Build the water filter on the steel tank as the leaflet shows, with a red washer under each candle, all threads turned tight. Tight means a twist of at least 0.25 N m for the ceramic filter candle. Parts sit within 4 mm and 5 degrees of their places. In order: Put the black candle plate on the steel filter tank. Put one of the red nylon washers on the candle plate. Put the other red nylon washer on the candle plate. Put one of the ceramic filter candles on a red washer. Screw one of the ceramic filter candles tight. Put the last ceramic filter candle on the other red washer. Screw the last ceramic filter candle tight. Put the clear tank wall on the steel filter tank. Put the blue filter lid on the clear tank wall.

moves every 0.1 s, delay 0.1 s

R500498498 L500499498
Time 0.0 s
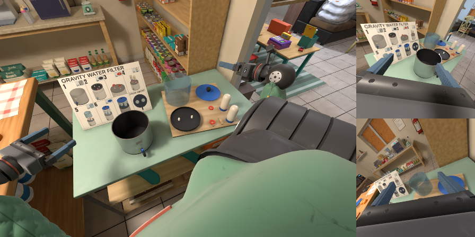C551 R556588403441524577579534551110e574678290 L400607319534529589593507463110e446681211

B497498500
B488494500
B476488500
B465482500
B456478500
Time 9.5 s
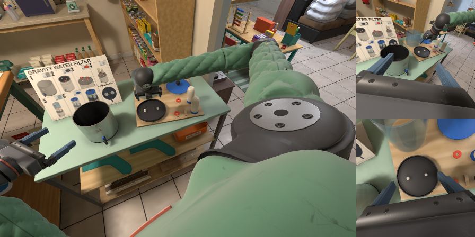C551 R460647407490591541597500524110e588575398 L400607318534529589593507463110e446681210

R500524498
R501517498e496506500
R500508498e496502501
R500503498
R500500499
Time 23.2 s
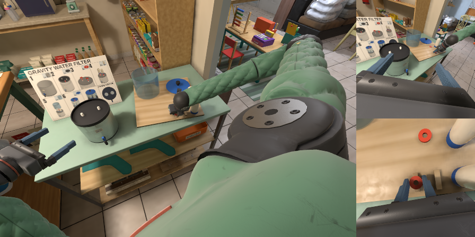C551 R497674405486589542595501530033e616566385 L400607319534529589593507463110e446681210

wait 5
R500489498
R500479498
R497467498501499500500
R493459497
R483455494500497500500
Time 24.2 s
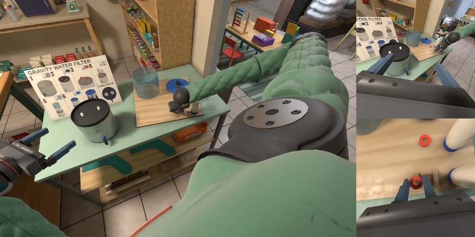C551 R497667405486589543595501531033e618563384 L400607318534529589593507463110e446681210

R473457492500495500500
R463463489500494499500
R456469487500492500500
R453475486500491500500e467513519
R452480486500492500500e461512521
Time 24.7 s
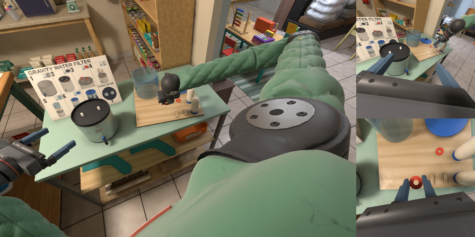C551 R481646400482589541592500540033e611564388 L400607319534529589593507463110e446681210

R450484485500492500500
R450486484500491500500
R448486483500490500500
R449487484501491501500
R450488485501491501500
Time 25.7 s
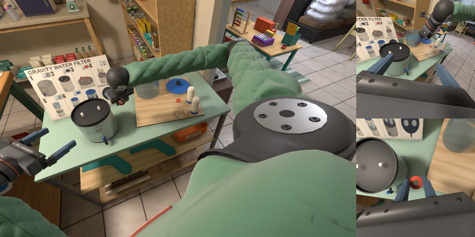C551 R426632384470590532573500568033e562577405 L400607318534529589593507463110e447681210

R449488484500491501500e451504503
R449488483500491501500
R449490483500491500500
R450493484500491500500
R454498485500491501500
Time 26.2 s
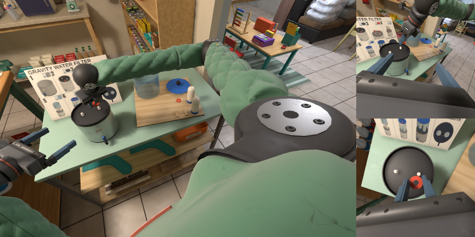C551 R398626376464590527560500580033e535579406 L401607318534529589593507463110e447681210

R461504487501493501500e462504494
R476510492501496501500
R489513496500498500500
R499510498500499500500
R501504498
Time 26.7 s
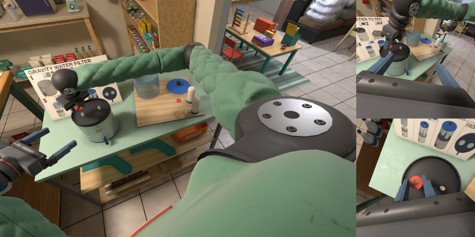C551 R381630371462589523552500586033e520581404 L401607319534529589593506463110e448681210

hold
hold
hold
hold
hold
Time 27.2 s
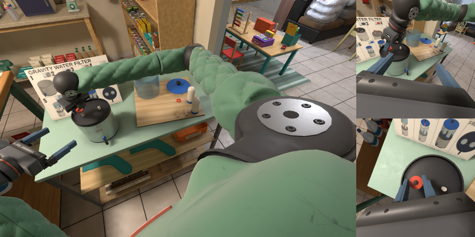C551 R381632371461589523551500586033e519582403 L401607319534529589593507463110e448681210

hold
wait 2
R501502499
R501506499
R501507499
R501507499
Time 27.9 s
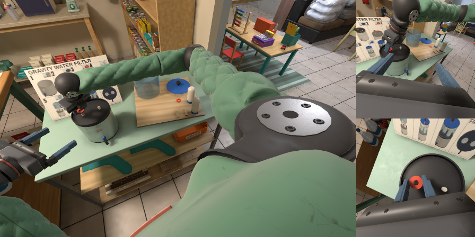C551 R381634371461589523551500586033e520583403 L401607319534529589593507463110e448681210

R500508499
R500509498
R500508498
R500506499
R500503499
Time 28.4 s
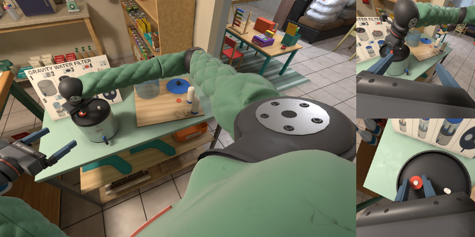C551 R381639371461589523551500586033e520585403 L401607319534529589593507463110e448681210

hold
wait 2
R500498498500500500511
hold
hold
R500499499
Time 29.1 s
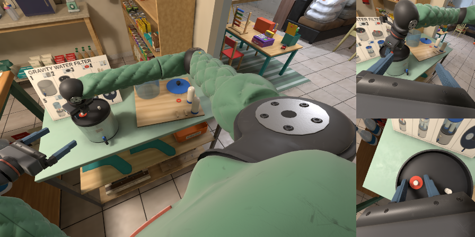C551 R381640371461589523551500586044e520586402 L401607319534529589593507463110e448681210

R500494499
R501485499
R506474501499502500500
R515467506498505499500e509484506
R527471512497509498500e519485507
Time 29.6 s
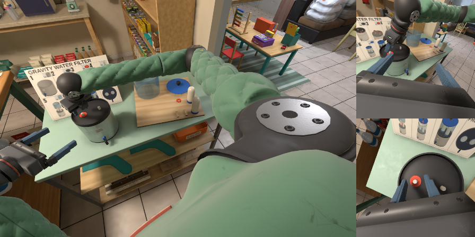C551 R383632372462590523553501585044e521584403 L401607319534529589593506463110e448681210

R539483519495513498500e531492505
R547495523493517498500e538497503
R550503524493520497500
R549509523493520497500
R547511523494520498500
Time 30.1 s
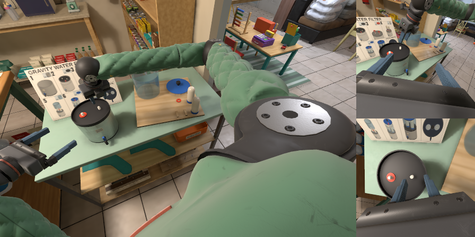C551 R406627384472593523576507565044e540578406 L401607319534529589593507463110e447681210

R549513524495521498500
R548513523495521498500e538499496
R547513523495521498500e537495496
R549513523496522497500
R548513523496521497500
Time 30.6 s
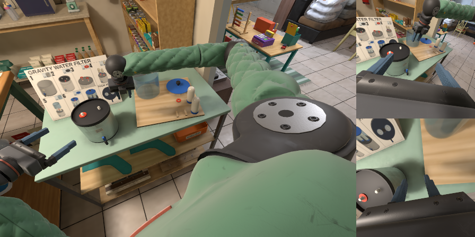C551 R432635398484596521595509529044e563578404 L401607318534529589593507463110e447681210

R548513523497521498500
R549513523498522498500
R549512524498522497500
R549512524498522497497
R548512523499522497500e529492491
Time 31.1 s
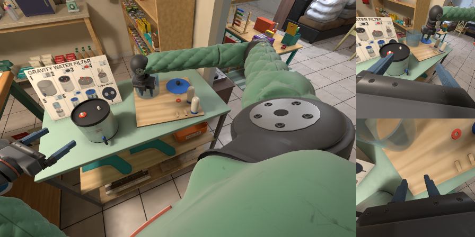C551 R459643412497598520599505488044e584575400 L400607318534529589593507463110e447681210

R547513523500521497500e525490492
R548514523501521497500
R546514522501521497500
R547516523501522497500
R543518521501519498500
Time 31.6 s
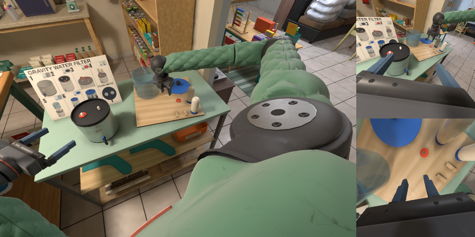C551 R485652425510598518586501449041e599570394 L400607318534529589593507463110e446681210

R538521518502516498500
R527521512502512498500
R513519505501507499500
R505514501
R501507499501501500500
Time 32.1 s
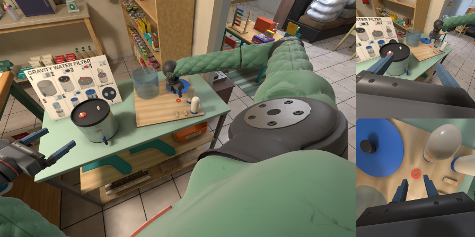C551 R499664433517597517572500430041e606570391 L400607318534529589593507463110e446681210

R500501498
R500499498500500500500
hold
hold
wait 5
R503504502
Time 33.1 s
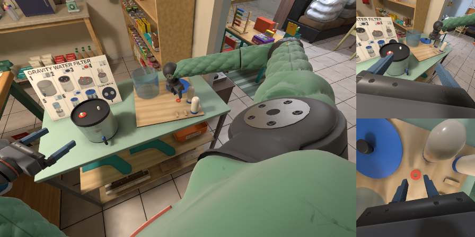C551 R500665433517597517571500430041e605571391 L400607318534529589593507463110e446681210

R505512506
R505518505
R503519502
R501516500
R500510500e493504503
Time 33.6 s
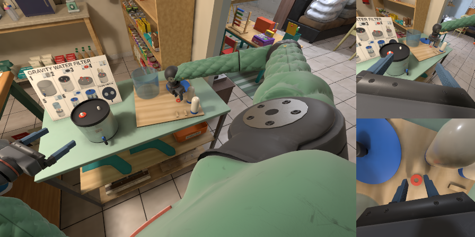C551 R501673435517597517571500430041e605573391 L400607318534529589593507463110e446681210

R500504499
hold
R501499498
R501499499501500500496
hold
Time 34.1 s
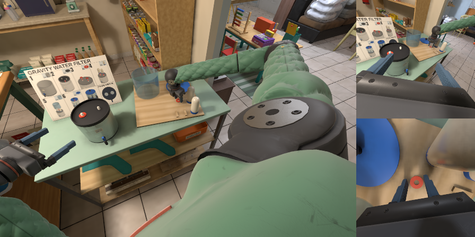C551 R501676435517597517571500430041e604573391 L400607318534529589593507463110e446681210

R500499499500500500496
R500499499500500500496
R500499499500500500496
R500499499500500500496
hold
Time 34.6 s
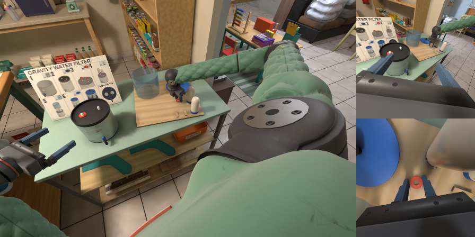C551 R502676436517597517571500430033e604573391 L400607318534529589593507463110e446681210

R500499499500500500496
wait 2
R498491497
R494482495
R483476490500497500500
R472474484500494501500
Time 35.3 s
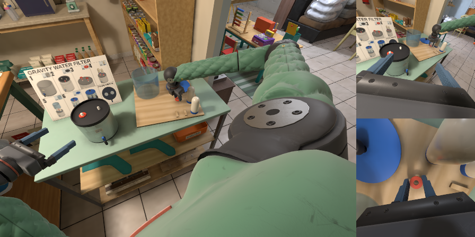C551 R499671434517597517572500430032e604573391 L400607318534529589593507463110e446681210

R464474479500492501500
R459476476499490501500
R456477474499487501500
R456478475499485500500e472508511
R457478475499485500500e469505512
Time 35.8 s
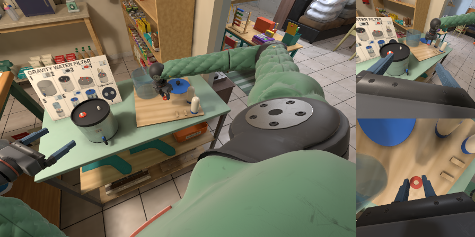C551 R479659423511598519584501446032e595575395 L400607318534529589593506463110e446681210

R457477474499485501500
R457478474499485501500
R457478475500486500500
R456477474500485500500
R456477475500485500500
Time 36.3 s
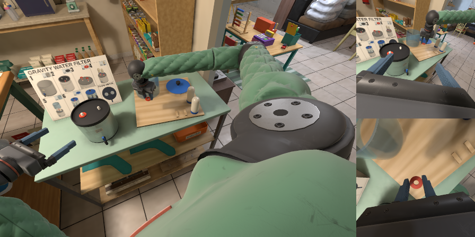C551 R455647409506598520596501471032e579578400 L400607318534529589593507463110e447681210

R458478475500486500500e460502509
R457478474500485501500
R458478475500485501500
R457478475501486500506
R456477475501486500500
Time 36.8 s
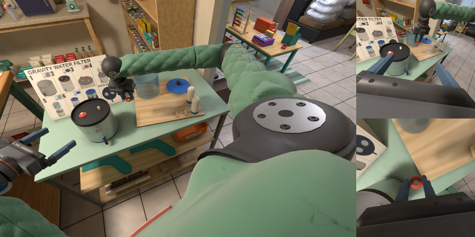C551 R431636396499598521600501500032e559580404 L400607318534529589593507463110e447681210

R457479475501485500500
R457478474501485500500e455496502
R457480474502486500500e452495500
R460488477502488501500e458499498
R467500480501490501500
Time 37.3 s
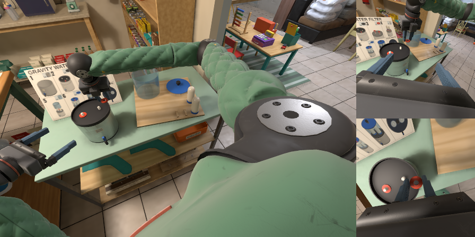C551 R408626383494597522596500526032e534578406 L401607318534529589593507463110e447681210

R480509486501493501500
R493513495501497500500
R499510498
R500504498500499500500
R500500498
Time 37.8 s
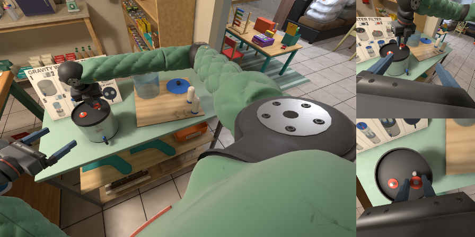C551 R401631378492597523594500535032e525581404 L401607319534529589593507463110e448681210

hold
hold
hold
hold
hold
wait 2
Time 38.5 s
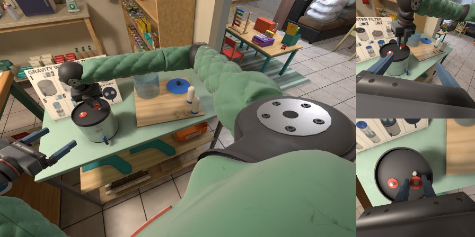C551 R401631378491597523594500535032e525581404 L401607318534529589593507463110e448681210

hold
R498500503
R496502508
R495503509
R496502508
R498503504
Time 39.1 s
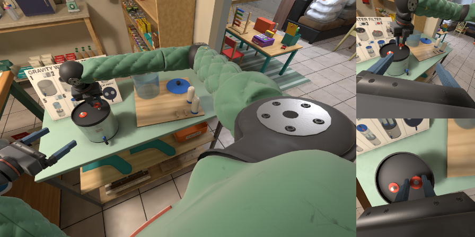C551 R399633382492597523594500535032e525581404 L401607319534529589593507463110e448681210

R499505500
R500507499
R500507499
R500507499
R500507498
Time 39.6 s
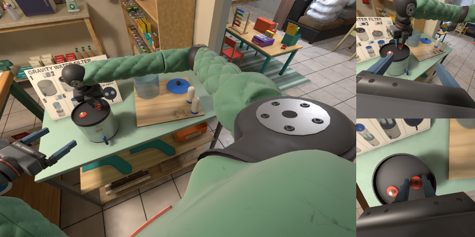C551 R399637383492597523594500535032e525583404 L401607318534529589593507463110e448681210

R500506498
R500505499
R500502499
hold
hold
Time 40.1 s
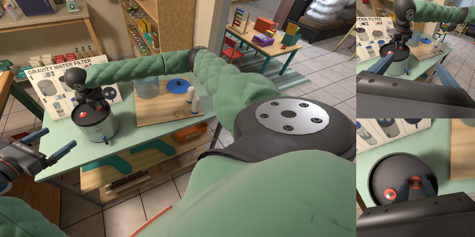C551 R399640383492597523594500535032e525585403 L401607318534529589593507463110e448681210

R500499498500500500512
hold
hold
hold
R501493499
R501484499
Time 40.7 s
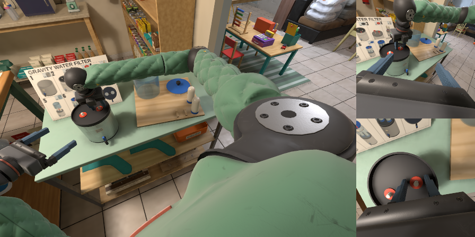C551 R399640383492597523594500535044e525585403 L401607318534529589593507463110e448681210

R509475500500498500500
R523472503499495498500
R537477506499491497503e533483507
R548488509499488497500
R553497510498484496505
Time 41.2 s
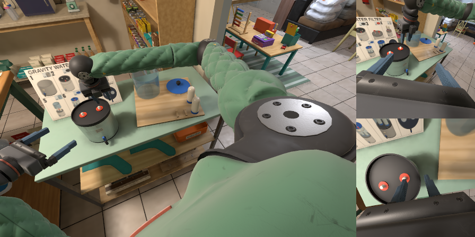C551 R411629385492597521589498545047e534578406 L401607318534529589593507463110e448681210

R554502510498482495500
R555503510499480495500
R555503509498480495500
R554503509498480495504
R553503509498480495500e551484491
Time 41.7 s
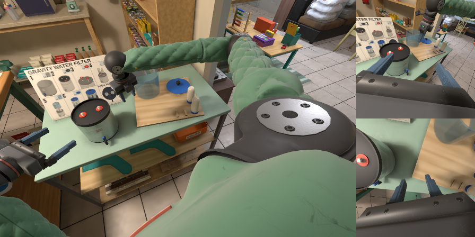C551 R440630392494599515568493573053e565572405 L401607318534529589593507463110e447681210

R555502510498480496500e552485487
R554501510498481496500e552487485
R555503510498481496505e550486483
R555502510498480497500e549485480
R555502510498479497500e548483478
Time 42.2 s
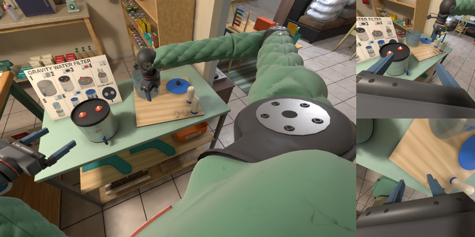C551 R470633398496599510535492593058e594564398 L400607318534529589593507463110e446681210

R554502509498480497500
R555502510498480497504
R555503510498480497500
R554502509497480498500
R555502510497480498500
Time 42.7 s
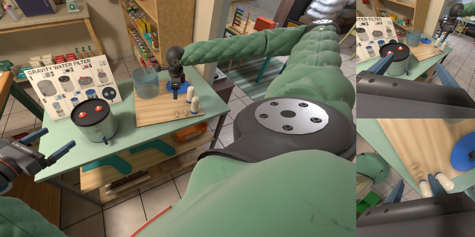C551 R500635404498600505497495600062e620554384 L400607318534529589593507463110e446681210

R552503509498482498503
R548505509498485499500
R538508507498489499500
R522511504499493499500
R510510500
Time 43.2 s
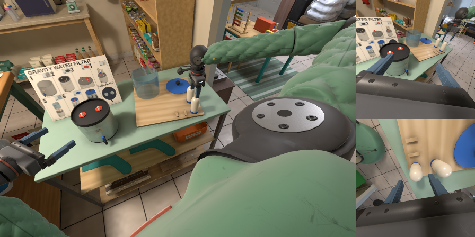C551 R524639410499600500469500595065e637545369 L399607319534529589593507463110e445681211

R503506499500499500500
R501501499
hold
hold
hold
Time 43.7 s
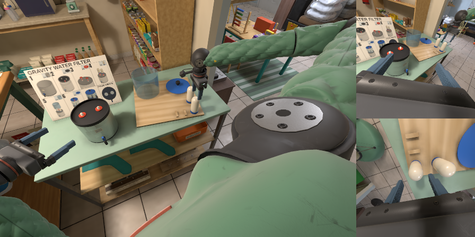C551 R526642410500600500467500595065e638544368 L399607319534529589593507463110e446681210

hold
hold
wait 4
R500508499
R499518499
R499527499500500499500
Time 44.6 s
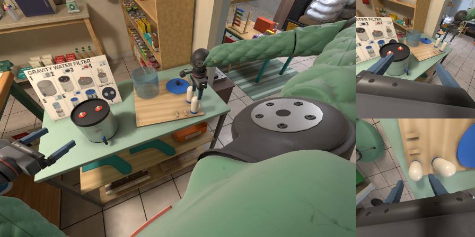C551 R526643410500600500467500595065e637545369 L399607319534529589593507463110e445681211

R499532498
R499531499
R500527499
R500519498
R500512498
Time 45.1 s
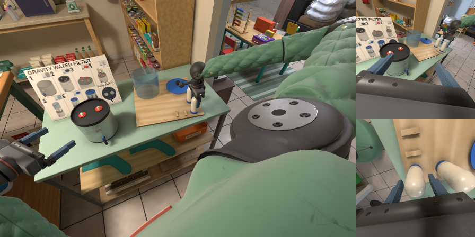C551 R525660410501600500467501595065e632549373 L400607319534529589593507463110e446681210

R500505498
R500501499
R500499499
hold
R500498498500500500460
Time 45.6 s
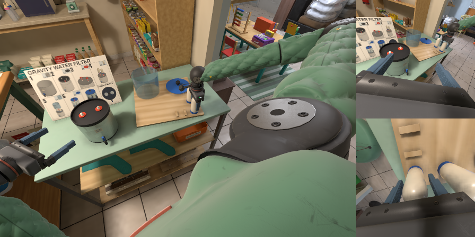C551 R525664410500600500468500595065e631550374 L400607319534529589593507463110e446681210

R500498499500500500460
R500499499500500500460
R500499499500500500460
R500499498500500500490
R500499498500500500490
R500499498500500500490
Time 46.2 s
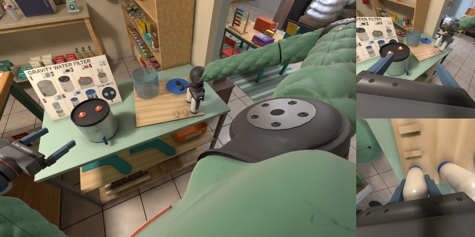C551 R525664410500600500468500595047e631550374 L400607319534529589593507463110e446681210

hold
hold
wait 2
R500489499
R498478498500499500500
R492466497500495500500
